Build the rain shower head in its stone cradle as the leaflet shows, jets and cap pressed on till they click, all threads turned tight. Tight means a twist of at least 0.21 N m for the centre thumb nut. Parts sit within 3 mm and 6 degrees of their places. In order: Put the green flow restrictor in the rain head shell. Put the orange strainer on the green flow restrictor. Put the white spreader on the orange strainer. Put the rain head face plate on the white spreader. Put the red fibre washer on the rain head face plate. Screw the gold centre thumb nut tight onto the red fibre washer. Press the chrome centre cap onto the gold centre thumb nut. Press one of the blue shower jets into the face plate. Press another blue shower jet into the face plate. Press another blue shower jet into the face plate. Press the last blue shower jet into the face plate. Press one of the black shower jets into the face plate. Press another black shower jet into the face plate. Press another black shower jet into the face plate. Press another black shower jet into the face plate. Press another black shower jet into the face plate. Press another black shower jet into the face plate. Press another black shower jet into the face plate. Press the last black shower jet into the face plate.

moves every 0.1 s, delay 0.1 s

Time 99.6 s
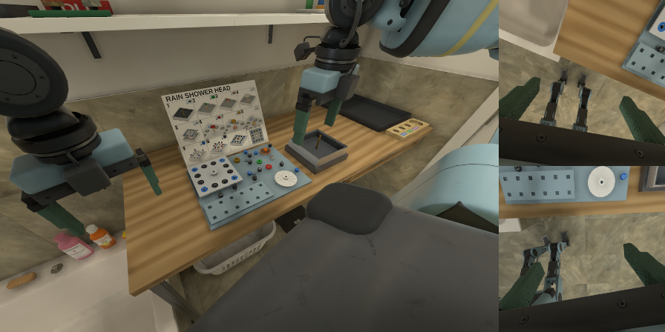C542 R536549331500600499575500566110e608506310 L443563292500600500576500565110e399516230 E459542

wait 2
B500498499
B501495498
B501492496
B501489495
B501487494
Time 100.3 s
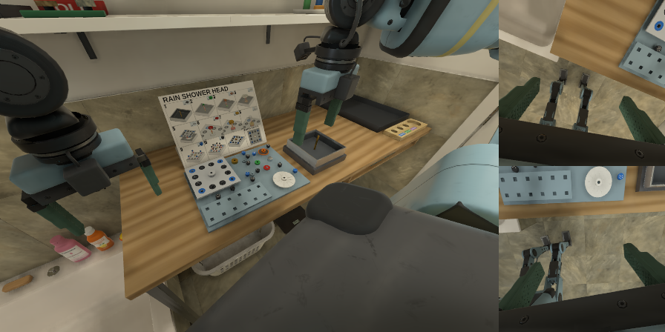C542 R536549331501600500575500566110e608506310 L443563292500600500576500565110e398516229 E459542

B501485493
B501482492
B502480491
B502478490
B502476489
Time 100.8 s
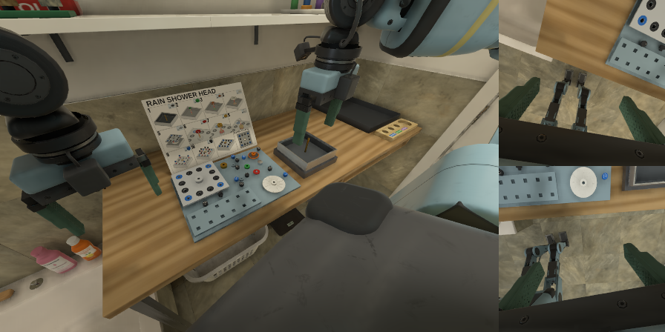C542 R536549331500600500575500566110e607506310 L443563292500600500576500565110e398516229 E459542

B502474488
B503472487
B503470486
B502469485
B502467485
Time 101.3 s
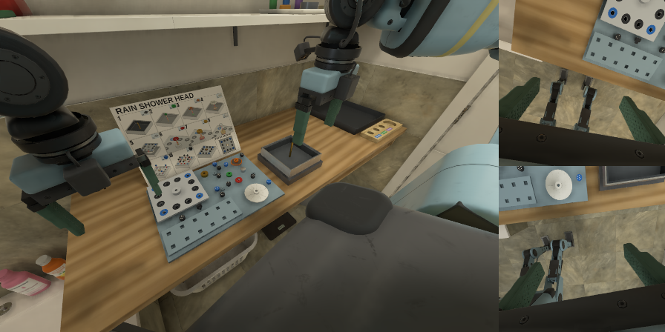C542 R536549331500600499575500566110e609506310 L443563292500600500576500565110e399516230 E459542

B503466484
B503464484
B503463483
B503462483
B503462482
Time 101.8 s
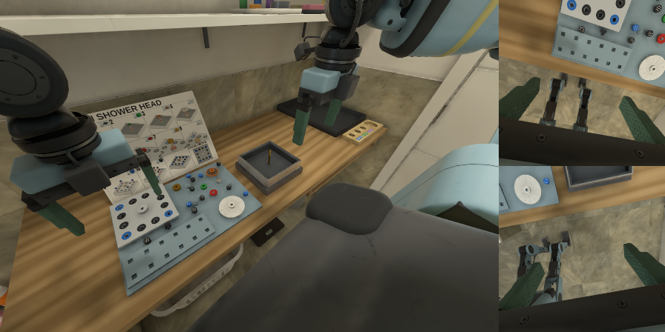C542 R536549331500600499575500566110e609506310 L443563292500600500576500565110e399516230 E459542

B503461482
B503460481
B503460481
B503460481
B504459482
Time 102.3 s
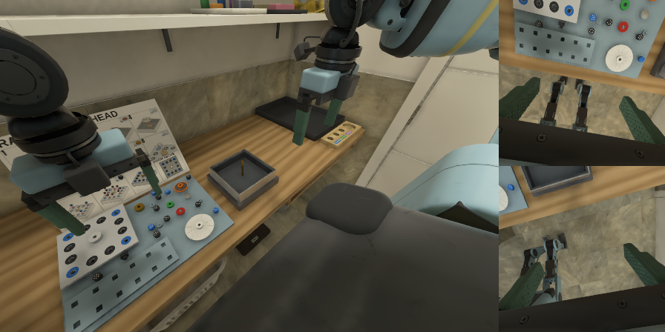C542 R536549331500600499575500566110e606506309 L443563292500600500576500565110e397516227 E459542

B504460482
B503460482
B503461482
B503461482
B503462482
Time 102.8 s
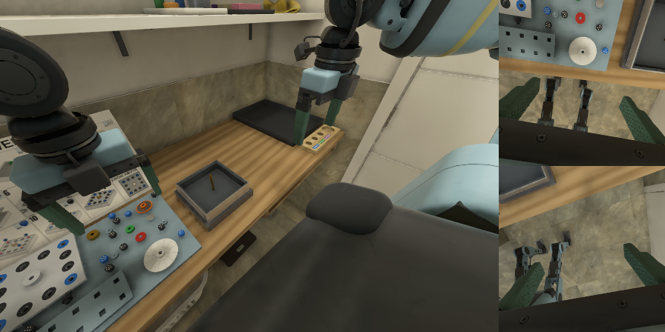C542 R536549331500600499575500566110e606506309 L443563292500600500576500565110e397516228 E459542

B503463483
B503464483
B503465484
B503467485
B502469486
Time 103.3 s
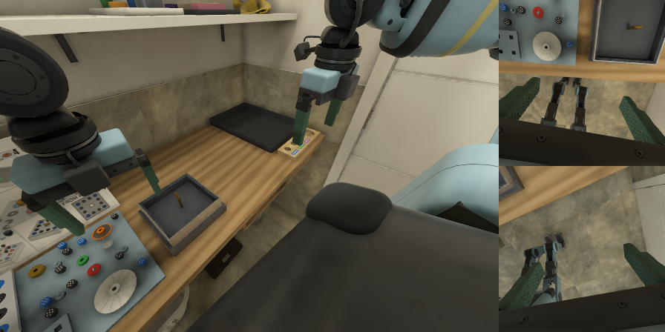C542 R536549331500600499575500566110e607506309 L443563292500600500576500565110e397516228 E459542

B502470486
B502471486
B502474488
B502476489
B502478490
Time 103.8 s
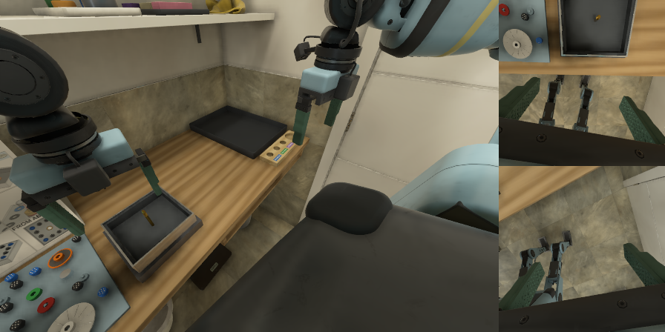C542 R536549331500600499575500566110e607506309 L443563292500600499576501565110e397516228 E459542

B502480491
B502482492
B502484492
B501487493
B501490495
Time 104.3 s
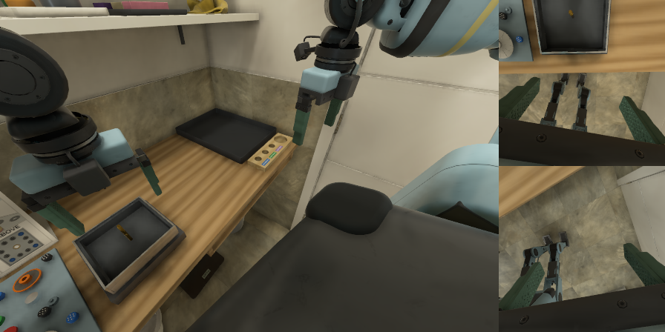C542 R536549331500600499575500566110e608506310 L443563292500600499576501565110e398516230 E459542

B501492497
B501494498
hold
hold
hold
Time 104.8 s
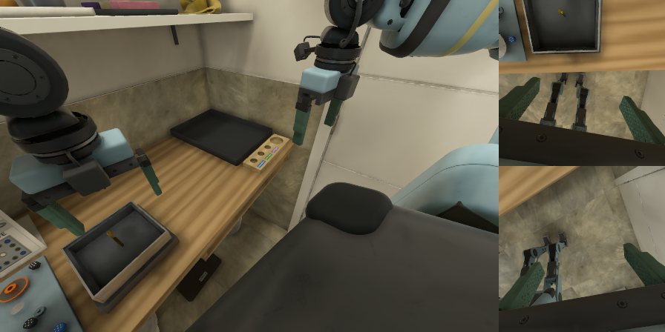C542 R536549331500600499575500566110e608506310 L443563292500600499576501565110e398516230 E459542

E501500
E513499
E538497
E570494
E602492
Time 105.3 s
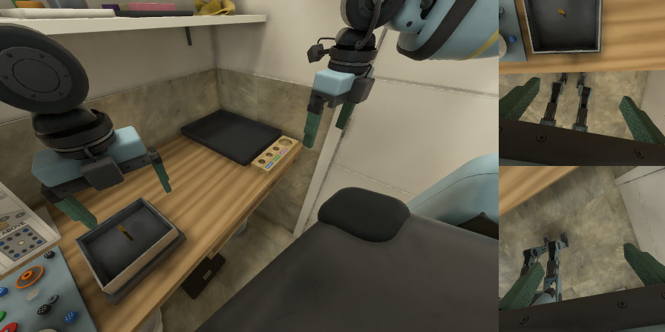C541 R544549328500600499581500559110e615506300 L449563296500600500581500559110e399516238 E464541

E627490
E644489
E651488
E646488
E631490
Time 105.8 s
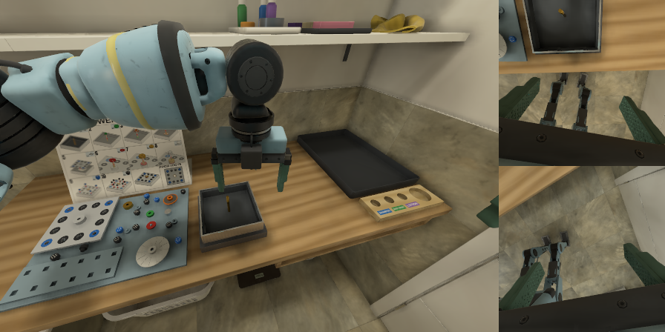C538 R600550273500600499600500492110e636507206 L507565311500600500600500492110e431517300 E505538

E606492
E573494
hold
hold
hold
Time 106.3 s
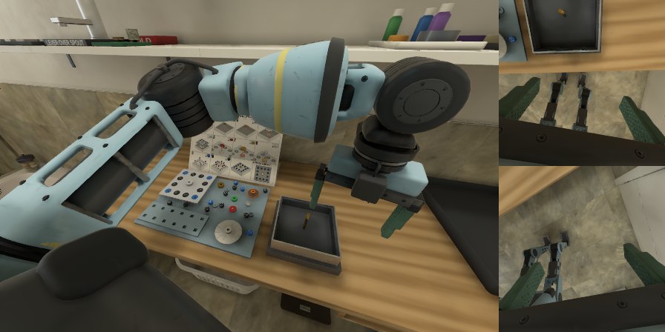C536 R610551222500600499586500448110e612508147 L544566298500600500585500448110e472518322 E531536

hold
hold
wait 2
L492499509500499500460
L484500519500498500460
L476508529500496500460
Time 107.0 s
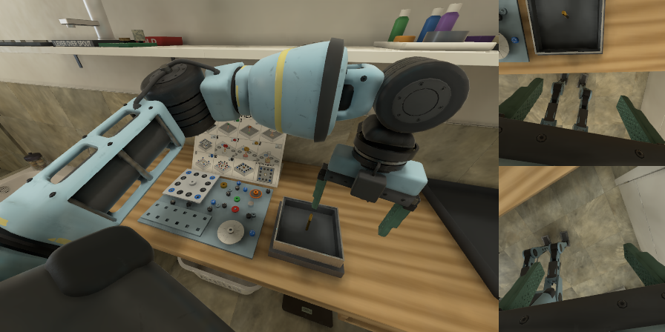C536 R610552221500600499585500447110e611508145 L543565300500600500585500448095e471518323 E532536

L471516535500493500460
L469521538500490500461e461512514
L468522539500488500500e462511511
L468523538500487500500
L467523539500487500500
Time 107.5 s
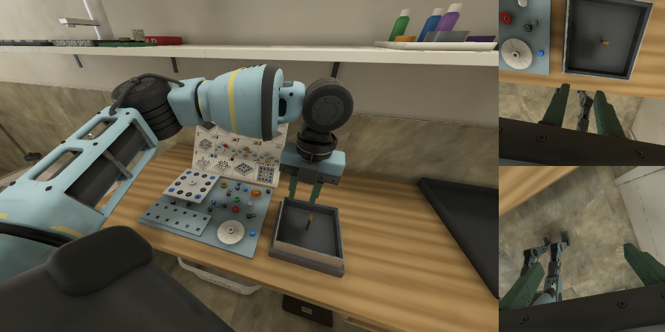C536 R610552221500600500585500447110e611509145 L527575320500600500593500463034e453524330 E532536

L468524539500487500500
L468523539500486500500
L468522539500486500500e469511501
L468522539500487500500e470509499
L468522539501488500500
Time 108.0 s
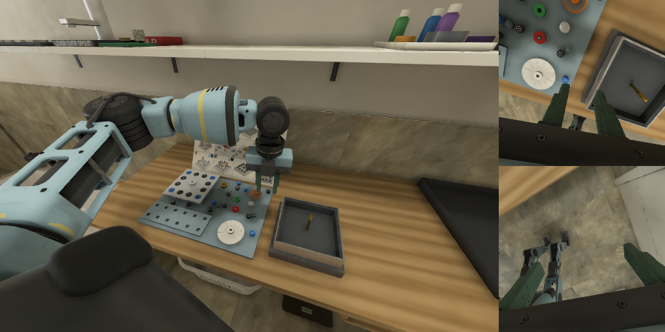C536 R610551221499600499585500447110e611508145 L509588340500600499599500487034e435532333 E532536

L468522539501488500500
L469524537500490500500
L472522534500493500500
L478520527500496500500
L485516518
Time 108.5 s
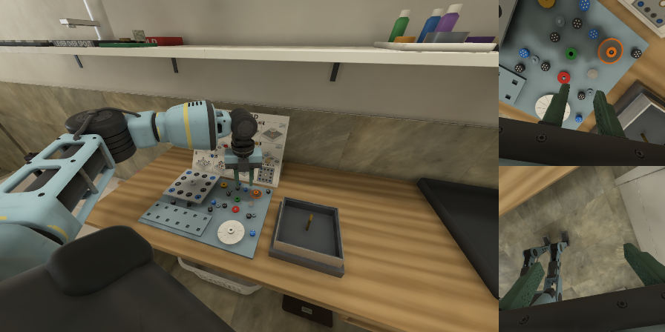C536 R610552221500600499585500447110e612509145 L493600360500600499600500505034e423540332 E532536

L492509509
hold
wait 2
L500500500
L500502501
L498511502
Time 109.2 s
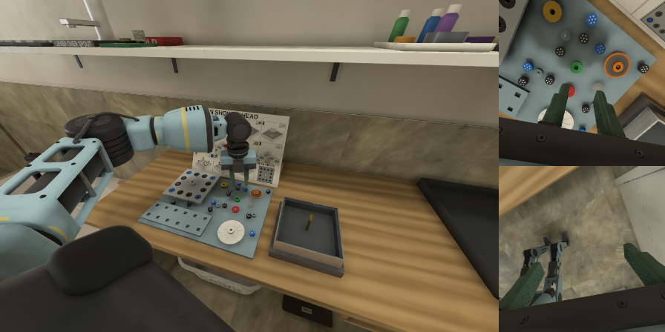C536 R610552221500600499585500447110e612508145 L490603364500600500600500506034e421542331 E532536

L495521503e498505500
L492531504e498508500
L492535505
L494532504
L498527501
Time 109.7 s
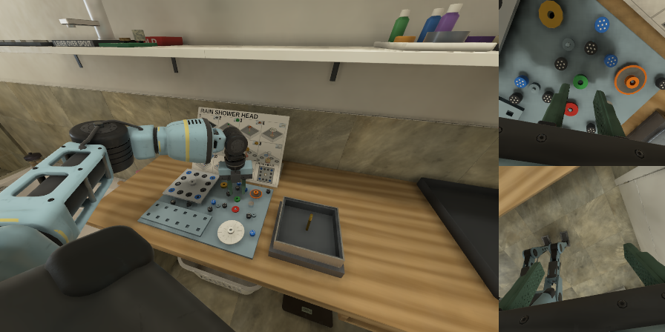C536 R610551221500600499585500447110e611508145 L487617366500600500600500506034e420546331 E532536

L500519500
L500513500
L500507500
hold
hold
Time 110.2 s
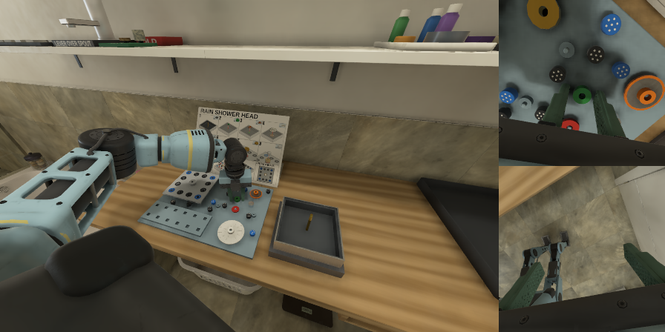C536 R610552221500600499585500447110e611508145 L487625366500600500600500505034e421550331 E532536

L500499500500500500486
hold
hold
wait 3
L500492500
L501484499
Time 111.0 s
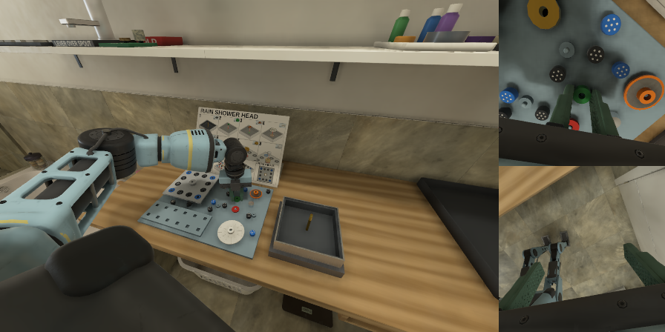C536 R610552221500600499585500447110e611508145 L487625366500600500600500506023e421550331 E532536

L505476497
L511472493500501501500
L523471486500504501500e513485503
L533476480500507500500e520485504
L539481477500508500500
